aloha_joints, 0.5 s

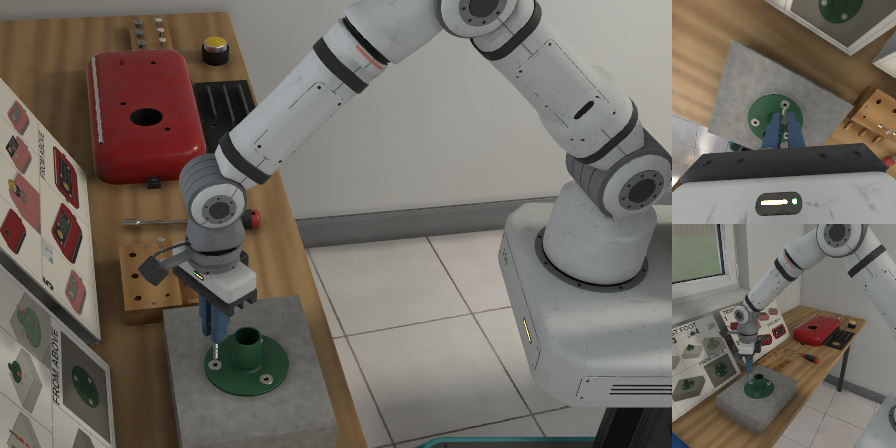R joints -14 39 98 2 44 -29, 604 143 141, -1 2 -100, 67 -75 -2, 9. Torso joints 507. Base. Camera 573 1061 1065, -10 -77 -63, -100 6 7
[-0.249, 0.676, 1.704, 0.032, 0.764, -0.501, 0.08, 0.507, 0.000, 0.000, 0.000]

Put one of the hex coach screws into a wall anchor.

[-0.253, 0.721, 1.706, 0.020, 0.718, -0.490, 0.00, 0.507, 0.000, 0.000, 0.000]
